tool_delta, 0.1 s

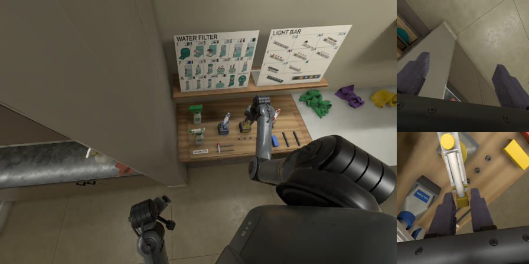R 328 824 468, 0 100 0, 83 0 -56, 25. L -173 739 -35, 0 100 0, -64 0 -77, 94. Base. Head -50 65. Camera 1887, 0 90 43, 100 0 0

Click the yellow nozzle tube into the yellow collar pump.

R501499499500500500505 L500500500 B500500500
